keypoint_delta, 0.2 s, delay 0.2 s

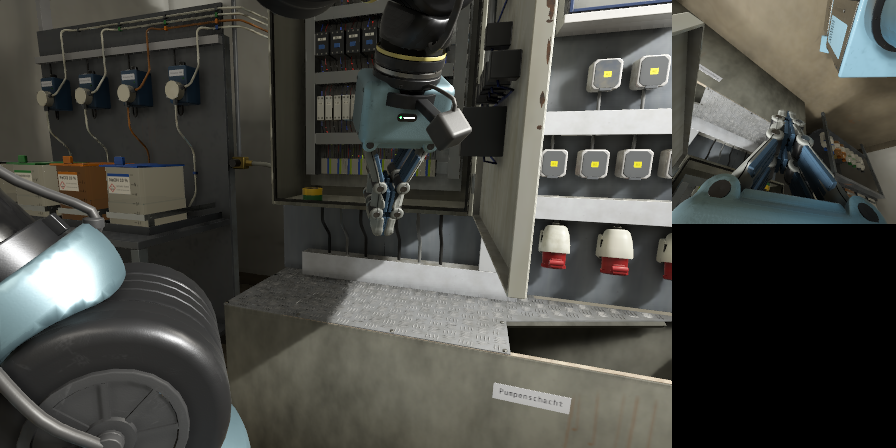R 54 69 449, -7 89 45, -99 -1 -14, 0. Camera 973, 0 18 98, 100 -1 0

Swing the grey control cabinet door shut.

R539503431493496509494496507
